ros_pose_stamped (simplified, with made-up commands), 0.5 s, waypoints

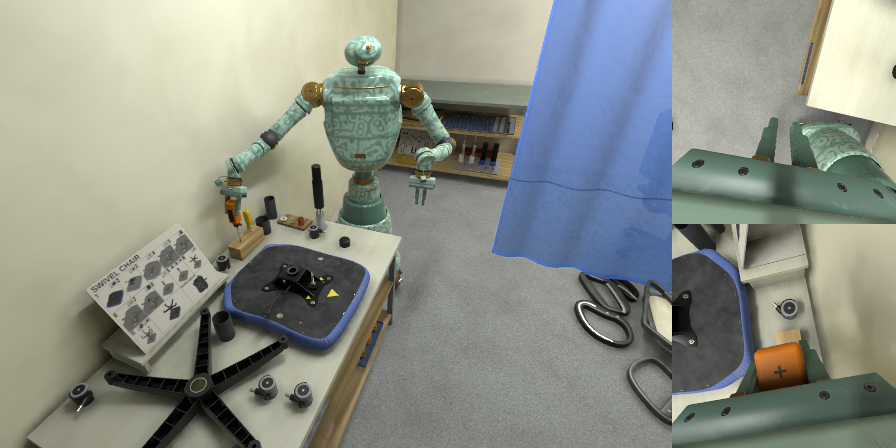R 582 -532 881, 42 -10 -90, -24 -97 0, 42. L 365 301 840, 23 -2 -97, -26 -97 -4, 18. Base. Camera 1867 189 1745, -81 -16 -57, -16 99 -5
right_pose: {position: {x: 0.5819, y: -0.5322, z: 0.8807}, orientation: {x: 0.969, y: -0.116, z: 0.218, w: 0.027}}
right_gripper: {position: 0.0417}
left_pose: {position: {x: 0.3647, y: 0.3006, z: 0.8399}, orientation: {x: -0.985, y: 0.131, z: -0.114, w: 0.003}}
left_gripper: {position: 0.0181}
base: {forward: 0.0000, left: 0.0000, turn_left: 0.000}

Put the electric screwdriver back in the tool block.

right_pose: {position: {x: 0.5817, y: -0.5316, z: 0.8760}, orientation: {x: 0.969, y: -0.116, z: 0.218, w: 0.027}}
right_gripper: {position: 0.0316}
left_pose: {position: {x: 0.3645, y: 0.3010, z: 0.8400}, orientation: {x: -0.985, y: 0.131, z: -0.114, w: 0.003}}
base: {forward: 0.0000, left: 0.0001, turn_left: 0.000}
